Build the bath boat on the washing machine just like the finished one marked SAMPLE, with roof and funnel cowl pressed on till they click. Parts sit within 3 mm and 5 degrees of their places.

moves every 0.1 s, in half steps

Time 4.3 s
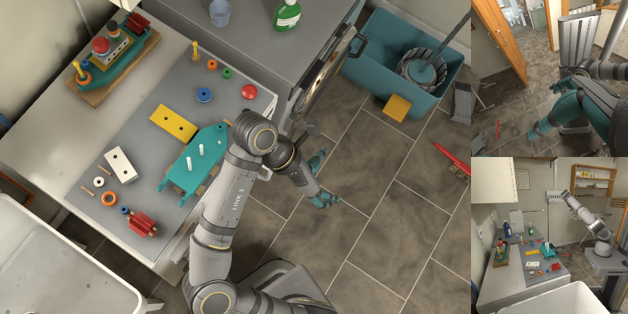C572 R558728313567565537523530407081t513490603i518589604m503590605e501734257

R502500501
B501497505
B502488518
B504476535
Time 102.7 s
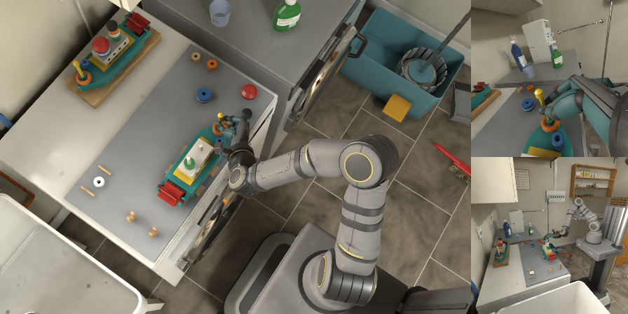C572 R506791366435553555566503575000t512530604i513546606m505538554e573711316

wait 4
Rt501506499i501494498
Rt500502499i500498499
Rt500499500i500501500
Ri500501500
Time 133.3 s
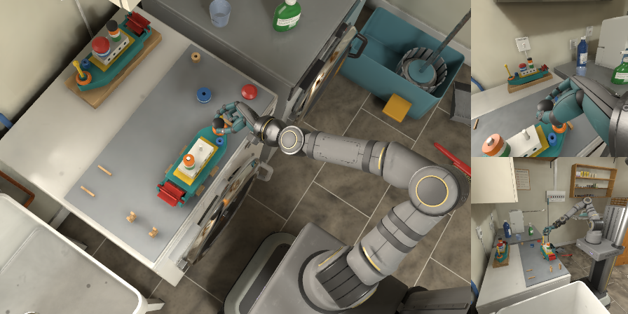C572 R502775356422561486483500599015t513520604i512557605m506538552e604710302

R405500395499462502500
R413502402499464502500
R429508422500470500500
R448514444500478500500
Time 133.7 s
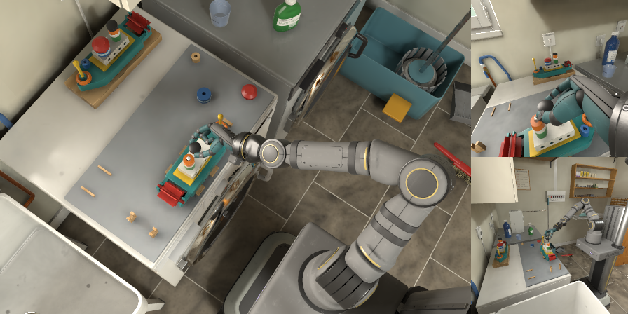C572 R489775341425560472465500594015t513520604i512557605m506538552e600711307

R469518466
R485518483
hold
hold
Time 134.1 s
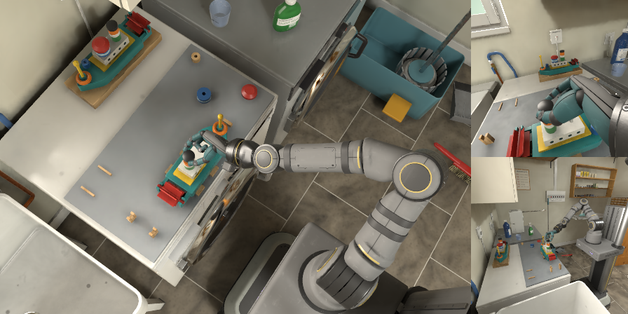C572 R486778338426560469462500592015t513520604i512557605m506538552e598713310

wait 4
R501500503
hold
hold
hold
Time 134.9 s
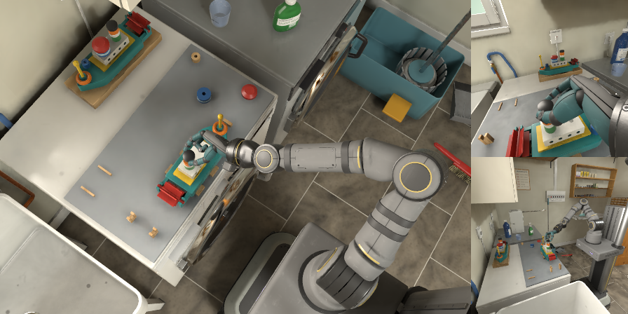C572 R486778338426560469462500592015t513520604i512557605m506538552e598713310

R499500502
Rt500510498
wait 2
R498502499
R498504499502500501500
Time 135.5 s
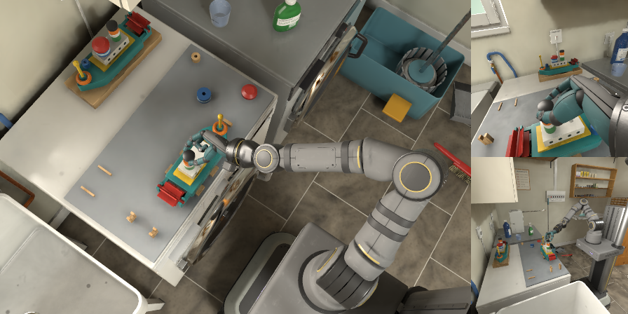C572 R486778338426560469462500592015t513520604i512557605m506538552e598713310

R497508498504500500500
R497512501
R497514501
R497514501
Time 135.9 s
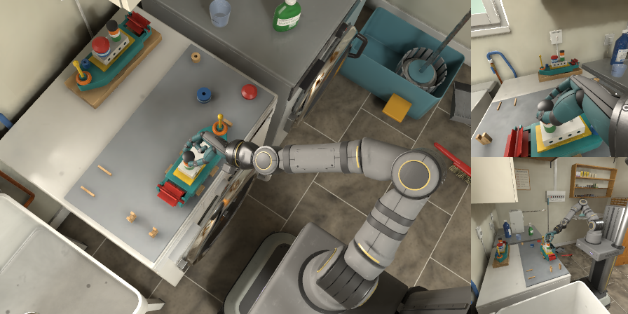C572 R486780338426561471462498592015t513520604i512557605m506538552e598714311

R498514499
R500514500
R500514500
hold
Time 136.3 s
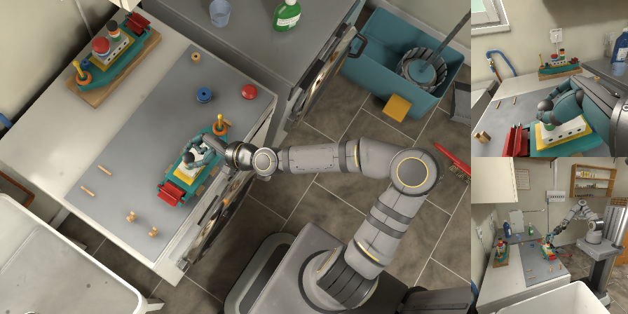C572 R486782338426560471462498592015t513520604i512557605m506538552e598716313

hold
hold
R499500502
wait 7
Rt499509498
Rt500505499i501495499
Rt500499500i500501500
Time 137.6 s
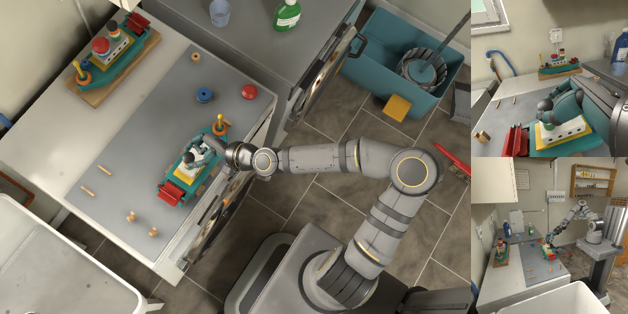C572 R486782338426561471462498592017t514519604i513558606m506538552e598716313

hold
Rt500499500i500502500
Rt500498500i500502500
Rt500497500i500503500
Rt500493500i500507500m500499504
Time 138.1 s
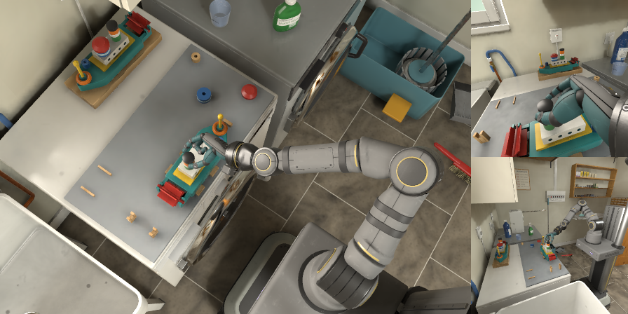C572 R486782338426561471462498592020t514517604i513561606m506538553e597716313

Rt499495500m500499505
Rt499497500i500504500m500500506
Rm500500505
R500498500m500500505
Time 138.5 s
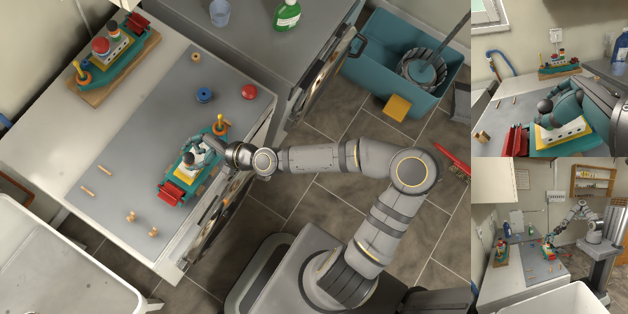C572 R486782338426561471462498592026t513513604i513566606m506537560e597716313

R500494500
R500492500
R497488501
R497488501
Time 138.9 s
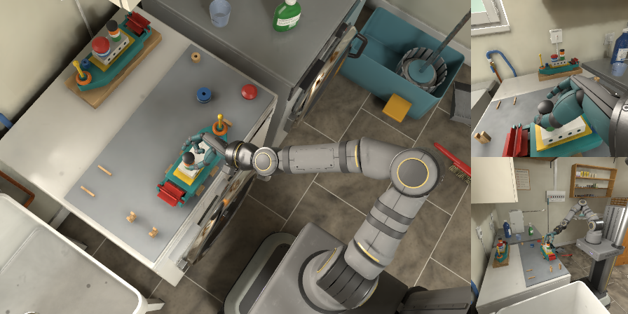C572 R486781338426561471462498592026t513513604i513566606m506537562e597715312

R499486502
R500486500
R502486501
R502486501
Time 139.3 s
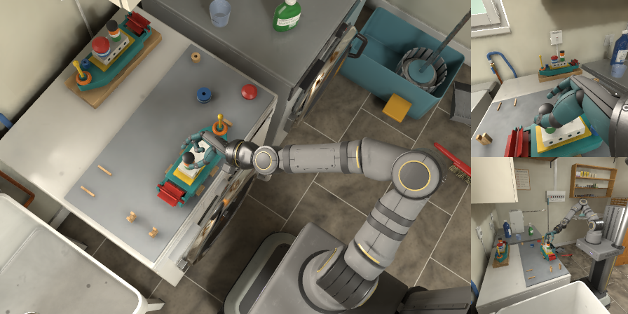C572 R486779338426561471462498592026t513513604i513566606m506537562e597714311

R503488502
R503490502
hold
hold
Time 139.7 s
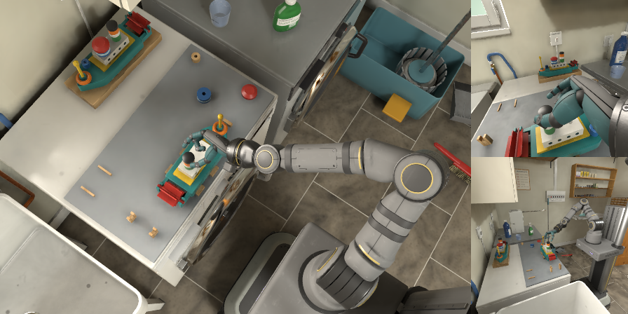C572 R487777338426561471462498592026t513513604i513566606m506537562e598713310

R500500500t500501500i500499500
Rt500505500i500494500
hold
Rt500505500i500494500
Rt500504500i500494500
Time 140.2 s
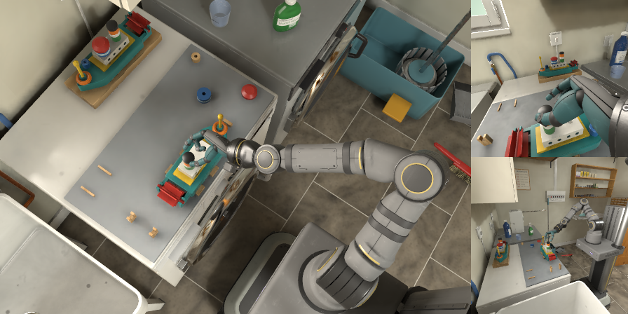C572 R487777338426561471462498592019t513517605i513560606m506537562e598713310

Rt500504500i500494500
Rt500504500i500493500
Rt500504500i500493500
Rt500505500i501493500
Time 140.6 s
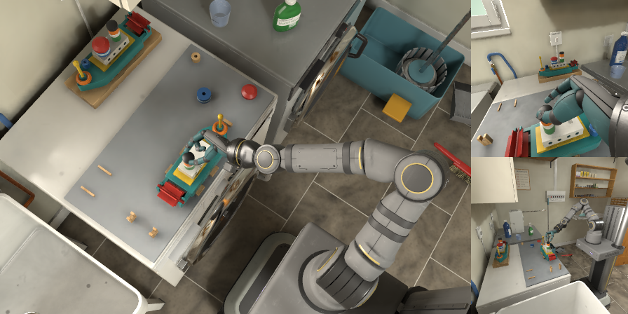C572 R487777338426561471462498592011t513521605i513553606m506537562e598713310

Rt500505500
Rt500505500
Rt500505500
Rt500505500
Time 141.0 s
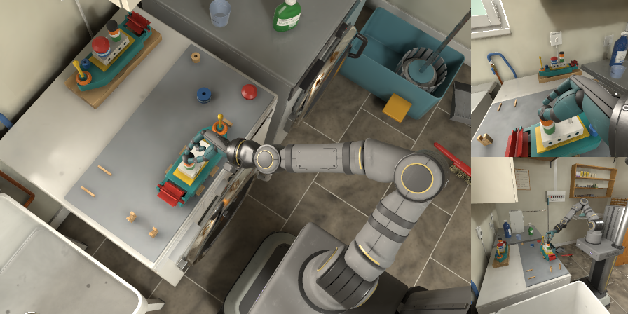C572 R487777338426561471462498592003t513527605i514548606m506537562e598713310

Rt500503499i500497499
Rt500506498i501493497m500500499
R499502502t500501500i500501500m499500500
R499506502i499503501
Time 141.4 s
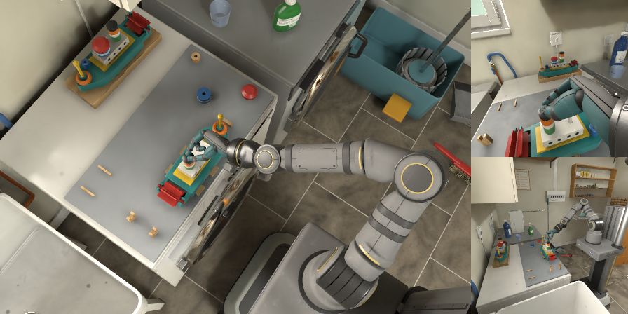C572 R487777338426561471462498592000t513532604i514543604m506537562e598713310

R499510502m500500501
R500514500
R500514500
R500516500
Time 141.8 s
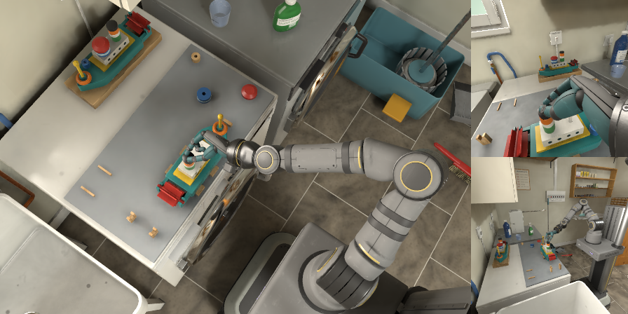C572 R487779338426560471462498592000t514530605i513548606m505537562e598714311

R500518500t498501500
R500522500
R500522500i500499499
R498526499t495501500
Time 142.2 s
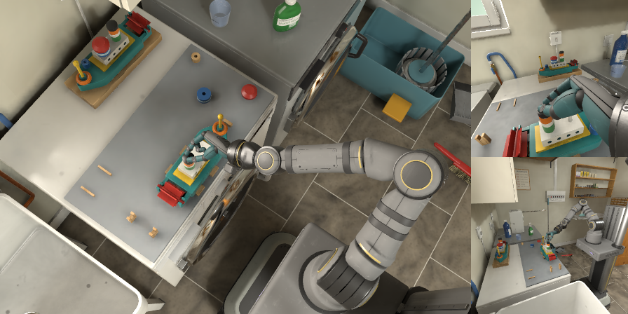C572 R487779338425560471462497592000t516531605i514548606m505537562e599715312

R497500501498500499500
Rt492501499i498498499
Rt491501499
Rt492502499
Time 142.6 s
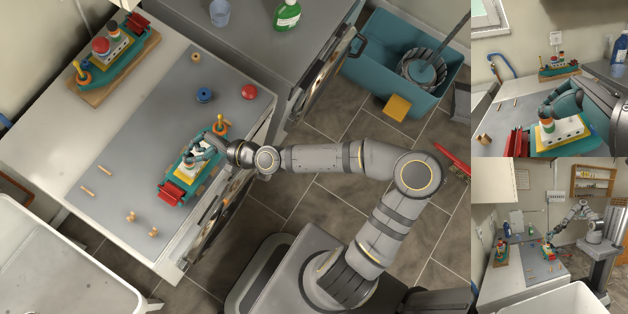C572 R487779338425560471462498592000t515530605i513548605m505537562e599715311

Rt492502499
Rt493503499
R501498506t492496499i498504500
R503486514t492489499i498511500
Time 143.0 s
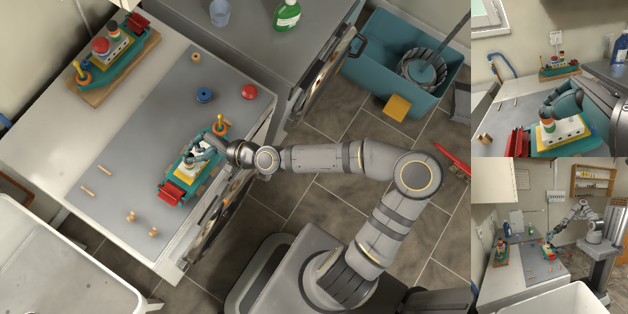C572 R487779338426560470462498592002t513529605i513550605m505537563e599715311

R507478538t492480498i498518500
R515480573500504500500t495475497i500519500
R521486605498506499500t503483499i501514500
R526494628497508501500t506492501i501508500
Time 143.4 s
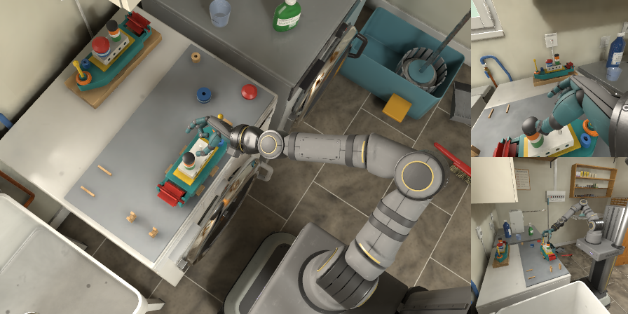C572 R489776349425560472463498593036t508506603i513570605m506537563e599715311

R528502636497508501500t505500502
R528512639499508502500i500501500
R529526637499508502500
R529544630500510500500t501501500
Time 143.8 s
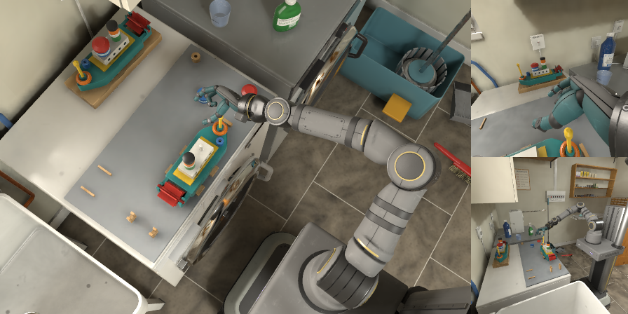C572 R493777368424559473466499594036t512506605i513572605m506537563e599722316

R527566619500510500500
R523588607500510500500
R519600593499510502500
R516604579
